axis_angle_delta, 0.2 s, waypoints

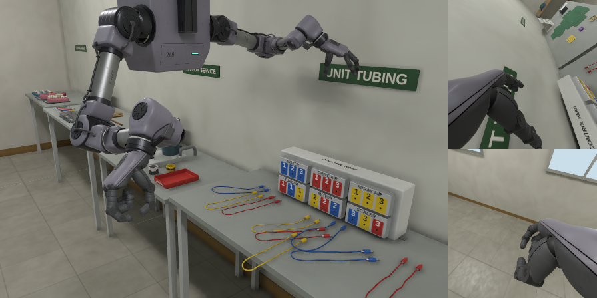R 452 -515 382, 41 -2 -91, -21 -97 -8, 8, tips 15 30 109, 22 63 110, 5 44 74, -11 40 67, -27 38 60. L 470 483 605, 10 33 -94, -98 -12 -15, 96, tips 15 12 123, 26 -105 124, 5 -106 125, -16 -106 122, -40 -102 103. Base. Camera 971 -888 730, -59 75 -31, 78 62 1

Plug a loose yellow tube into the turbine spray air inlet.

right position: 0.0 0.0 0.0; rotation: 0.42 -0.79 0.45 0.1; gripper: 0.8; thumb: 0.0 0.0 0.0; index: 0.0 0.0 0.0; middle: 0.0 0.0 0.1; ring: 0.0 0.1 0.0; little: 0.0 0.0 0.0
left position: 0.0 0.0 0.0; rotation: 0.73 0.58 0.36 0.1
base: -2.6 -1.8 6.3
